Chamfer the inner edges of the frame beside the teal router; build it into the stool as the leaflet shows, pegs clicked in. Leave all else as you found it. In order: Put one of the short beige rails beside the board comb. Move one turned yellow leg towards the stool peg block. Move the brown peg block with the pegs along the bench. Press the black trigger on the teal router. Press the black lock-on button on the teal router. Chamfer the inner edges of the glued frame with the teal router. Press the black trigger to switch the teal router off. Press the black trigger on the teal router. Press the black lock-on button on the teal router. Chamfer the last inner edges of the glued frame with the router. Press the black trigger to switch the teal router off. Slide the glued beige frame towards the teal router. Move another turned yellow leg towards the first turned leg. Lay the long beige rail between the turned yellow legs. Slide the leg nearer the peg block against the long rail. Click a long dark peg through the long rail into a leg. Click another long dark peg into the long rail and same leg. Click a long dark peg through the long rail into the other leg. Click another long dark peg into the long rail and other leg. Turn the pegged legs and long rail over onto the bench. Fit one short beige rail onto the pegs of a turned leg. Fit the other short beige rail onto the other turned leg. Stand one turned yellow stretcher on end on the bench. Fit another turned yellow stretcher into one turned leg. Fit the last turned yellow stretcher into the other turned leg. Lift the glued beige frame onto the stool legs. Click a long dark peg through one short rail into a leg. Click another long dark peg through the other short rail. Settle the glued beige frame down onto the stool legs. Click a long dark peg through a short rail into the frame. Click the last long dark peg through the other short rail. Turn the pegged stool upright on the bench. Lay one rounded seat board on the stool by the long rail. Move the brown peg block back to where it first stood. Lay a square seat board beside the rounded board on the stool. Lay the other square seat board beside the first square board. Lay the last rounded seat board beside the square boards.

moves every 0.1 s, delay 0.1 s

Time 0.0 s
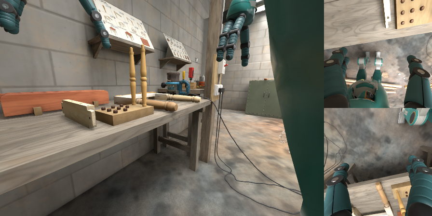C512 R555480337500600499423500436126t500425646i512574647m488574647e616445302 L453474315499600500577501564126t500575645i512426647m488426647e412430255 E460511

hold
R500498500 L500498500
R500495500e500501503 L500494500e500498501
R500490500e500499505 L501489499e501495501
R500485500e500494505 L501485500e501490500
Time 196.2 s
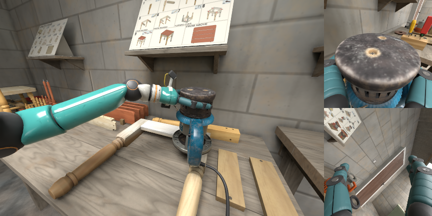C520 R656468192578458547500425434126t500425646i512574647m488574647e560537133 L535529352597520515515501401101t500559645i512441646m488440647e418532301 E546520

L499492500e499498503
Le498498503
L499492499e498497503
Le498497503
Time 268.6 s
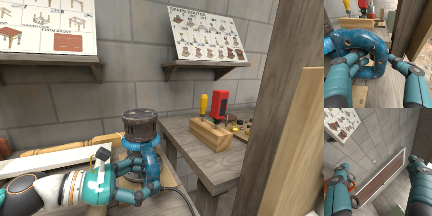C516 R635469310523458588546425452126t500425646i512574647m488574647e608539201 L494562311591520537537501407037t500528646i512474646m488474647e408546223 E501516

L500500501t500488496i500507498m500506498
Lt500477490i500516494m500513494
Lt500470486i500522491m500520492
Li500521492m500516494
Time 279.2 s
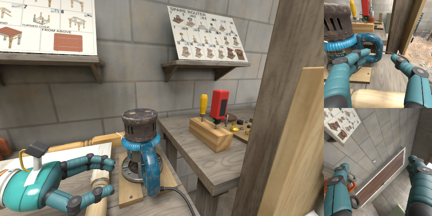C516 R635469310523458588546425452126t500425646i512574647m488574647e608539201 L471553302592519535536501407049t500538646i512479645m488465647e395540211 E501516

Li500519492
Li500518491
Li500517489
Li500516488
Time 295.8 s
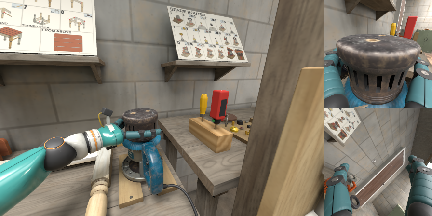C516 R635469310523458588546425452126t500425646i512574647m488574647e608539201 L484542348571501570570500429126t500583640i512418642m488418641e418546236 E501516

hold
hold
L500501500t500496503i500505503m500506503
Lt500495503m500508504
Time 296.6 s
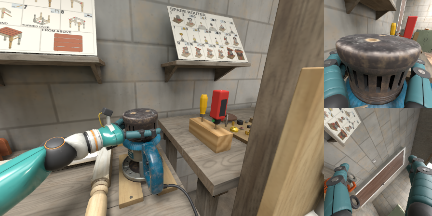C516 R635469310523458588546425452126t500425646i512574647m488574647e608539201 L484542348571501570570500429126t500578644i512423645m488425646e418546237 E501516

Lt500496501i500505501m500505500
Lt500495501i500505500m500505500
Lt500495500i500505500
Lt500496500i500504500m500504500
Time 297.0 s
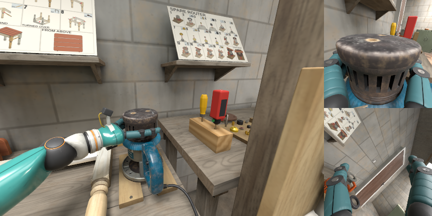C516 R635469310523458588546425452126t500425646i512574647m488574647e608539201 L484542348571501570570500429125t500573646i512430647m488432647e418546237 E501516

Lt500496500i500504500m500504500
Lt500496500i500504500m500504500
Lt500496500i500504500m500504500
Lt500497500i500504500m500504500
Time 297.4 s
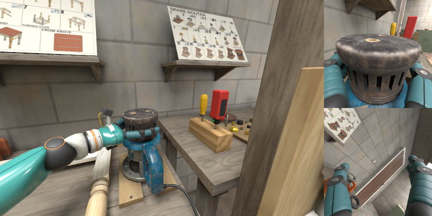C516 R635469310523458588546425452126t500425646i512574647m488574647e608539201 L484542348571501570570500429114t500568646i512436647m488437647e418546237 E501516

Lt500497500i500504500m500504500
Lt500497500i500504500m500499500
Lt500496500i500499500
Lt500496500
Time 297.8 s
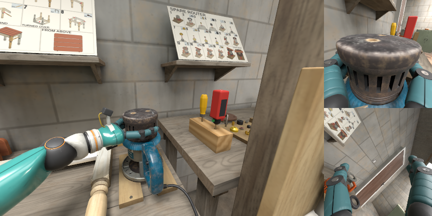C516 R635469310523458588546425452126t500425646i512574647m488574647e608539201 L484542348571501570570500429107t500564646i512440647m488440647e418546237 E501516

Lt500496501i500504501m500504501
Lt500483502i500515502m500515502
Lt500470500i500525501m500525501
Lt500465499i500528501m500527501
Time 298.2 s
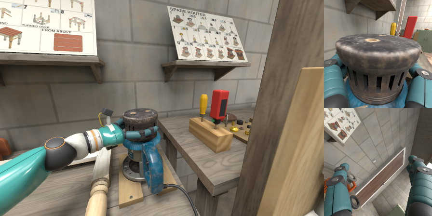C516 R635469310523458588546425452126t500425646i512574647m488574647e608539201 L484542348571501570570500429103t500561646i512440647m488440647e418546237 E501516

Li500528500m500527500
hold
hold
hold
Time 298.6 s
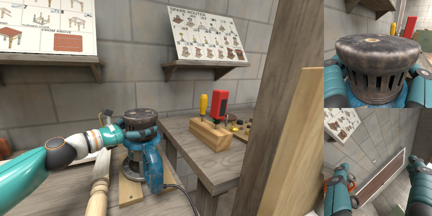C516 R635469310523458588546425452126t500425646i512574647m488574647e608539201 L485542348571500570570500429101t500559646i512441647m488441647e418546237 E501516

hold
hold
hold
hold
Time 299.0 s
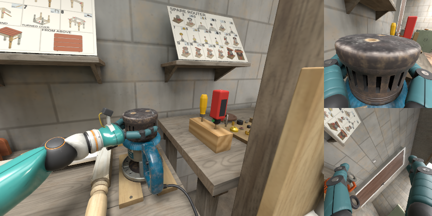C516 R635469310523458588546425452126t500425646i512574647m488574647e608539201 L485542348571500570570500429101t500559646i512441647m488441647e418546237 E501516

hold
hold
hold
hold
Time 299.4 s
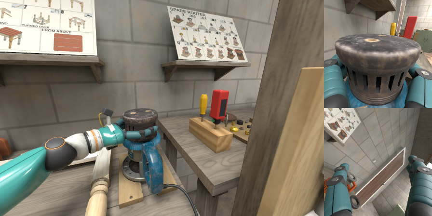C516 R635469310523458588546425452126t500425646i512574647m488574647e608539201 L485542348571500570570500429101t500559646i512441647m488441647e418546237 E501516

hold
hold
hold
hold
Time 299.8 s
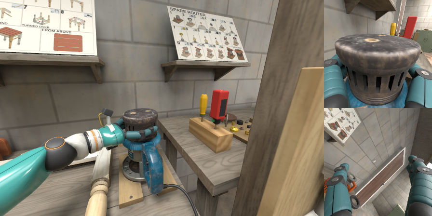C516 R635469310523458588546425452126t500425646i512574647m488574647e608539201 L485542348571500570570500429101t500559646i512441647m488441647e418546237 E501516

L498499500e497499500
L498497500e496498501
L498495500e497499501
L498492500e497498501
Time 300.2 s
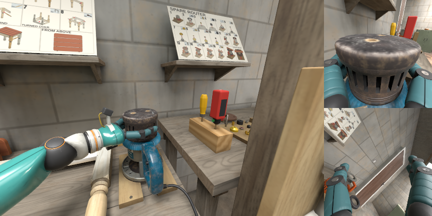C516 R635469310523458588546425452126t500425646i512574647m488574647e608539201 L485542348571501570570500429101t500559646i512441647m488441647e417545237 E501516

L498489500e496497502
L498487500e495497503
L498484500e494497504
L498481500e494496504
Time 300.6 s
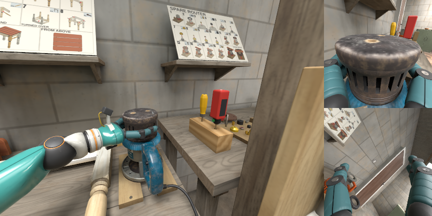C516 R635469310523458588546425452126t500425646i512574647m488574647e608539200 L485541347571502570570500429101t500559646i512441647m488441647e416545236 E501516

L499480501e495495505
L500480501
L501483501
L501483500
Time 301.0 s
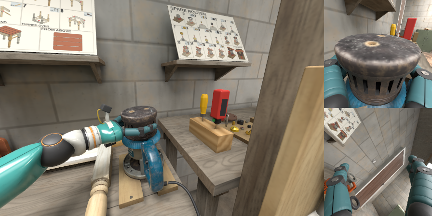C516 R635469310523458588546425452126t500425646i512574647m488574647e608539201 L484539347571501570570501429101t500558646i512441647m488441647e415544237 E501516

L500485500
hold
hold
hold
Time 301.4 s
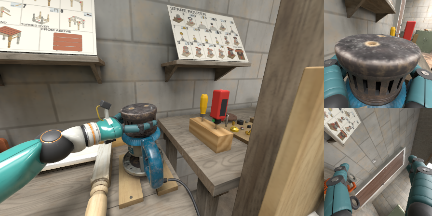C516 R635469310523458588546425452126t500425646i512574647m488574647e608539200 L484537347571500570570501429101t500558646i512441647m488441647e414544237 E501516

hold
hold
L501488500
L501485500
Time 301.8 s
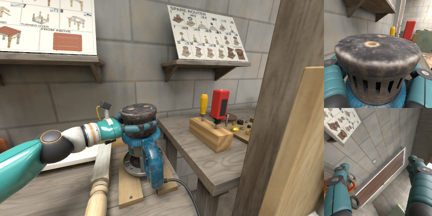C516 R635469310523458588546425452126t500425646i512574647m488574647e608539200 L484537347571500570570500429101t500559646i512441647m488441647e414544237 E501516

L500482500
L500480500
L501480500
L501479500
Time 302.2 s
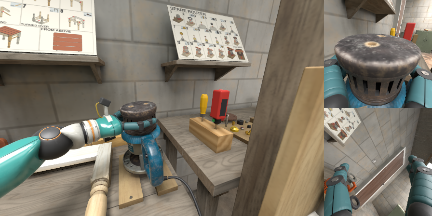C516 R635469310523458588546425452126t500425646i512574647m488574647e608539200 L484534347571500570570500429101t500558646i512441647m488441647e412543238 E501516

L501480499
L501479499
L501479500
L500478500
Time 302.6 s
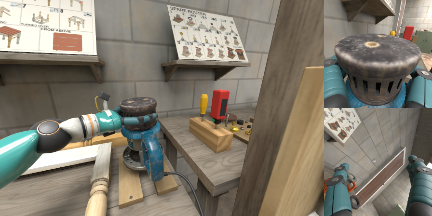C516 R635469310523458588546425452126t500425646i512574647m488574647e608539200 L484530347571501570570500429101t500558646i512441647m488440647e411542239 E501516

L500477500
L501477500
L501478500
L500478499
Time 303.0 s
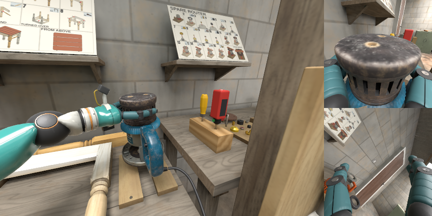C516 R635469310523458588546425452126t500425646i512574647m488574647e608539200 L484526347571501570570500429101t500558646i512441647m488440647e411541240 E501516

L500479499
L500481500
L501484499
L501486499
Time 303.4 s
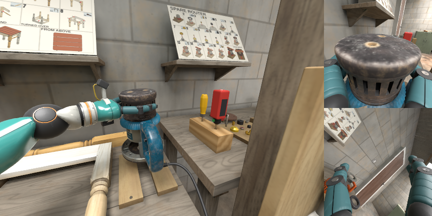C516 R635469310523458588546425452126t500425646i512574647m488574647e608539200 L484522348571501570570500429101t500558646i512441647m488440647e411541241 E501516

hold
hold
L500487499499499499500
hold
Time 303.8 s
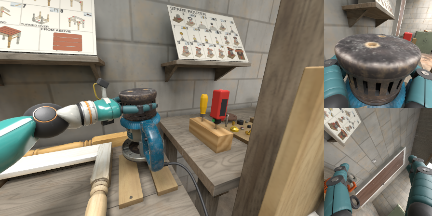C516 R635469310523458588546425452126t500425646i512574647m488574647e608539200 L484522347571501570570501429101t500558646i512441647m488440647e411541241 E501516

hold
hold
hold
L495487498
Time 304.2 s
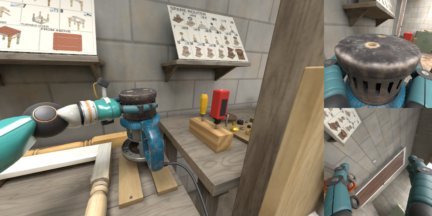C516 R635469310523458588546425452126t500425646i512574647m488574647e608539200 L484522347571501570570500429101t500558646i512441647m488440647e411541241 E501516

L490487497
L485487496500499498500
L481487495
L480486495499499499500
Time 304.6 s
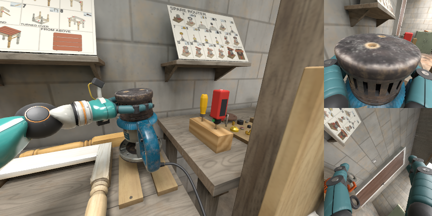C516 R635469310523458588546425452126t500425646i512574647m488574647e608539200 L480522347571501571571499429101t500558646i512441647m488440647e409541239 E501516

L481486495
L481487495500498499500
L480487495
L480487495
